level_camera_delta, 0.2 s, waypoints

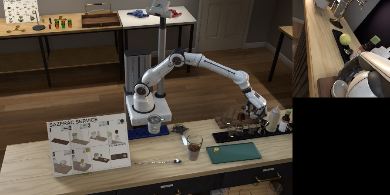R 719 1264 1582, -1 100 0, 86 0 -51, 39, tips 21 33 176, 34 93 177, 9 94 178, -14 61 79, -31 60 72. Base. Camera 1305, 0 58 82, 100 0 0

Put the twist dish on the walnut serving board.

R499501501500500500485t501510498i499497499m500494498r500500500l501499501 B500500500
